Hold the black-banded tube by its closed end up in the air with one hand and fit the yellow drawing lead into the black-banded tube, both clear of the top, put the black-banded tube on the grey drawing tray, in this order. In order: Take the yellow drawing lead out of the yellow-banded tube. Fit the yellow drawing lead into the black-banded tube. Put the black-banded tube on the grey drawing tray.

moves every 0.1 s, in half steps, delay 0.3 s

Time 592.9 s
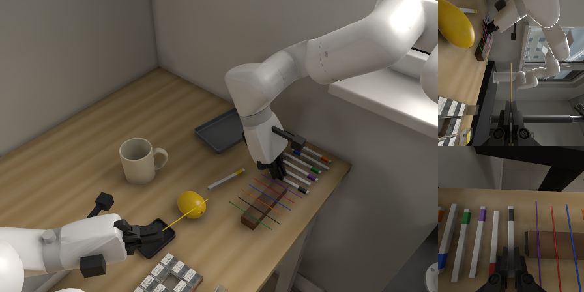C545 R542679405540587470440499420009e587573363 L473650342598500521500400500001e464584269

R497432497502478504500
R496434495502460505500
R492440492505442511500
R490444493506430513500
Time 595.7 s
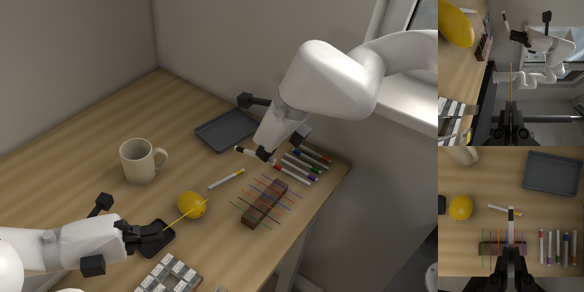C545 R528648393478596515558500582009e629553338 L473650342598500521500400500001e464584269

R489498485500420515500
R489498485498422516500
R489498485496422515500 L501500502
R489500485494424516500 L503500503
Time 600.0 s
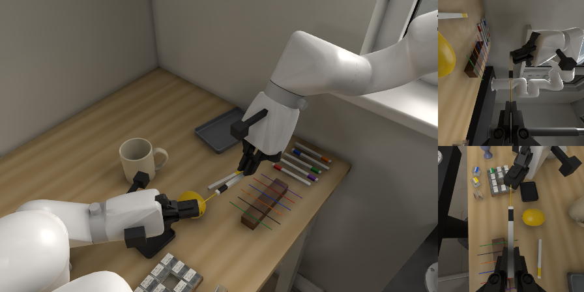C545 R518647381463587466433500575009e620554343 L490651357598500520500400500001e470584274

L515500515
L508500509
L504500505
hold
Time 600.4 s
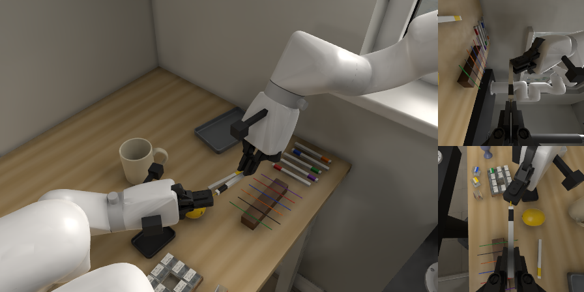C545 R518647381463587466433500575009e620554343 L497651363598500520500400500001e472585277

hold
hold
L502500499500500500510
L502500499500500500508
hold
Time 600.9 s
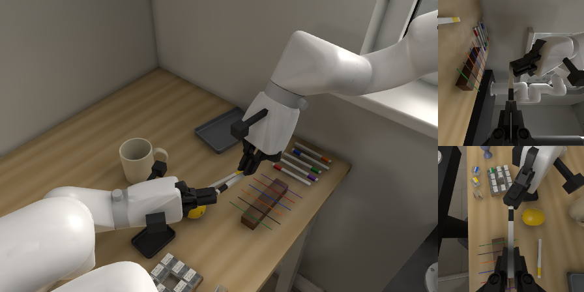C545 R518647381463587467434500575009e620554343 L498651364598500520500400500001e473585277

hold
hold
L498500501
hold
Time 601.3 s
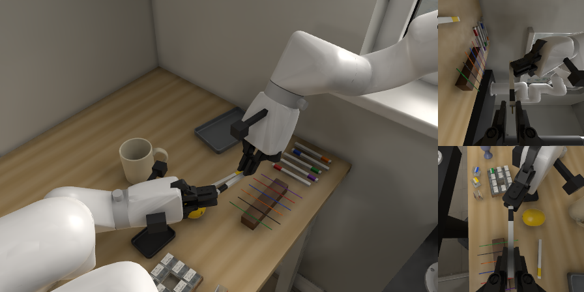C545 R518647381463586466433500575009e620554343 L498651364598500520500400500014e473585277

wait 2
L497500497
L490500491
L474496476
L456488460500498500540
R499500503500504500500 L437474445500498500540
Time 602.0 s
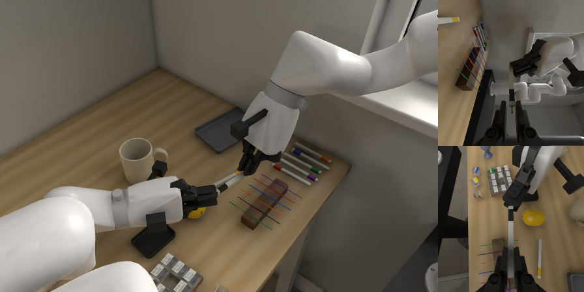C545 R518647381463586466433500575009e620554343 L498651364598500520500400500014e473585277

R498502510500514500500 L427464434500500500540
R493502523500532500500 L421454430500502500540
R488504538502552499500 L426454432500502500540
R486504548502566499500 L445462450500502500524
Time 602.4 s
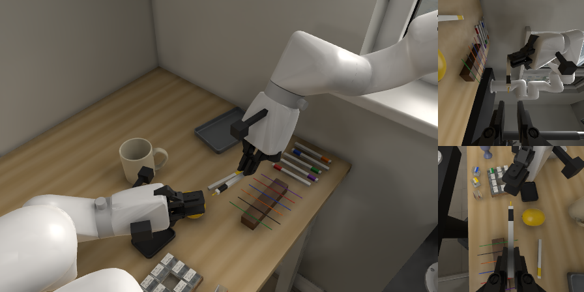C545 R518647381462586467435500576009e620554343 L488647356598500522500400500036e470581271

R487506549500572500500 L464474468
R485504555501576502500 L487490486499502498500
R486506557503576501500 L494496496
R487506554503576501500
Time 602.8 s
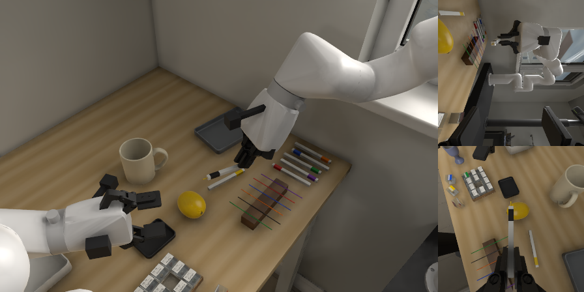C545 R516648388455587480461501592009e621554343 L476640344598501522501400500089e468578266

R487506554502576499500 L500500500
R488506551500574500500
R487506549501570502500
R488506547501568502500e462508497
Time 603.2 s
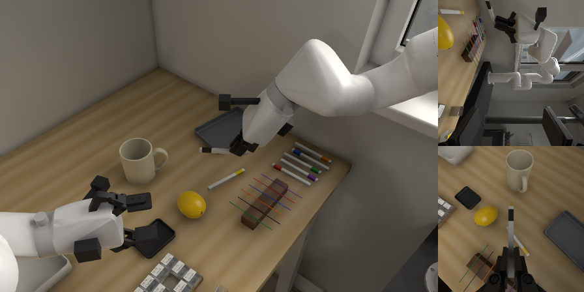C545 R513649399451587506512500599009e620554342 L474638343598501521501400500089e467578265

R489504549501568502500
R489502551500570500500
R491504554500574500500
R490504552500576500500
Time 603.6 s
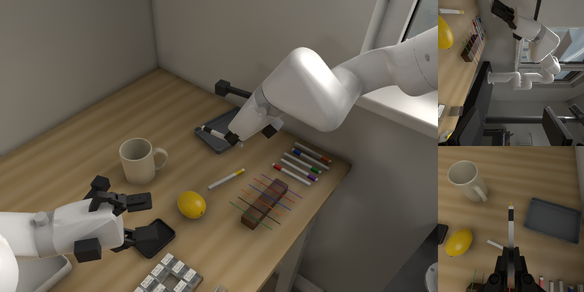C545 R511650409459587528558500582009e614555343 L474638343598500521500400500089e467578265

R488506551502578499500
R490504552501576497500
R490506552499578498500
R490504552500578500500
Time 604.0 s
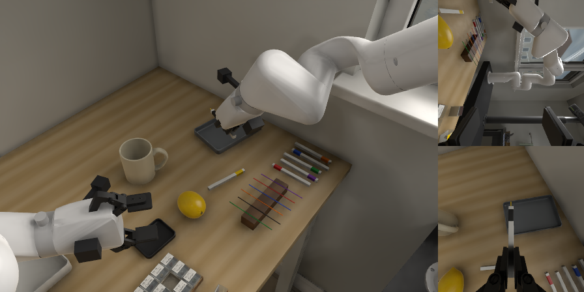C545 R509651419478587544590501544008e602559340 L474638343598500521500400500089e467578265

R489506551500578500500
R490508548500574500500
R490512546500570500500
R492524536499558498500
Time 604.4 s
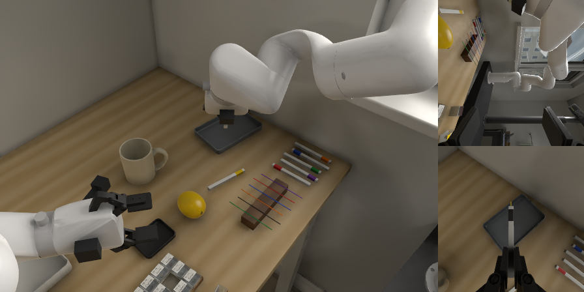C545 R507652430504587550600500491008e585569339 L474638343598500521500400500089e467578265

R493538523499540498500
R497552512500522500500
R499558507
R500548504501502502500
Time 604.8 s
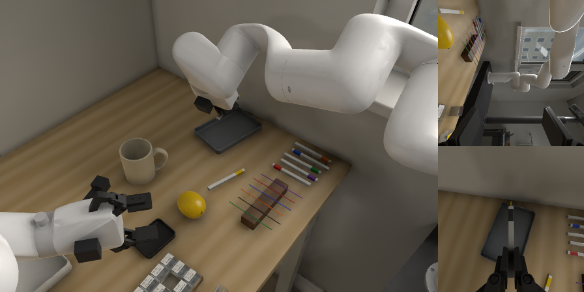C545 R505654439527587542584500446008e571585346 L474638343598500521500400500089e467578265

R500534500
R500516500500500500500
hold
hold
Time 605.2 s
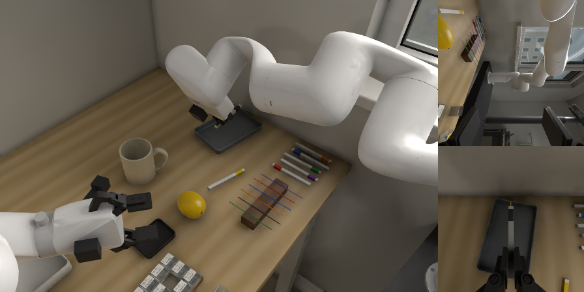C545 R505666441531587539578500437008e566593350 L474638343598500521500400500089e467578265

hold
hold
R497508499
R497520499
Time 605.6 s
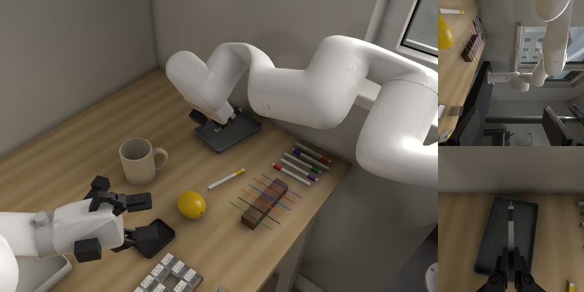C545 R505667441531587539578500437008e566593350 L474638343598500521500400500089e467578265

R499538498
R500546500
R498542501
R500534500
R500520500
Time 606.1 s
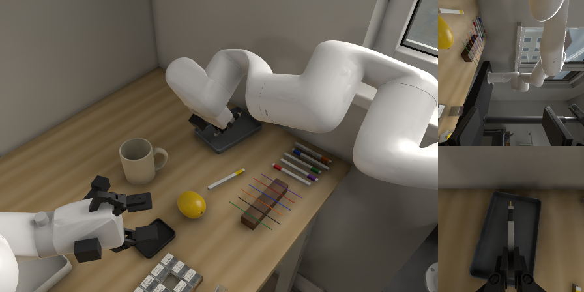C545 R504672441531587539578500437008e566595350 L474638343598500521500400500089e467578265

R500510500
hold
R500502500500500500513
hold
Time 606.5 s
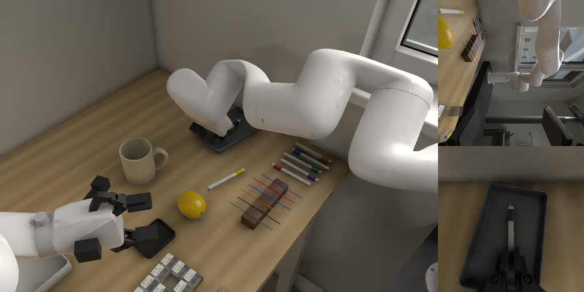C545 R504678441531587539578500437008e564597350 L474638343598500521500400500089e467578265

hold
hold
hold
hold
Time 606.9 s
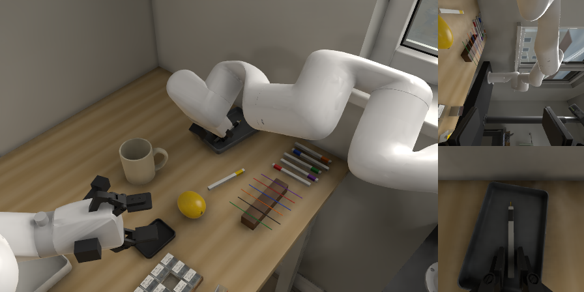C545 R504678441531587539578500437022e564598350 L474638343598500521500400500089e467578265

R500492500
R500480500
R500458500
R500442500
R505430496
R511426491500500500540
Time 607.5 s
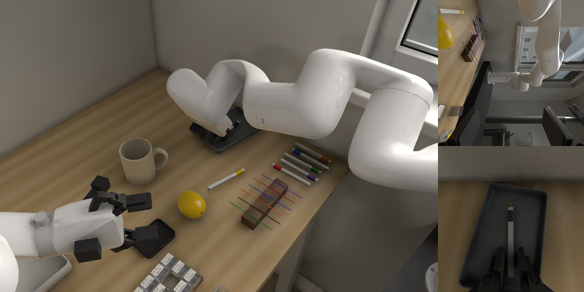C545 R504676441531587539578500437022e565596350 L474638343598500521500400500089e467578265

R520420485499500498540
R521420484499500498540
R520440485499500498540e517470479
R513464490500500500536
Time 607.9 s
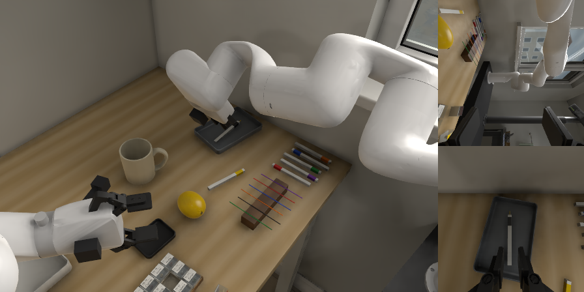C545 R505664440531587539578500438023e567591349 L474638343598500521500400500089e467578265

R506486493
hold
hold
hold
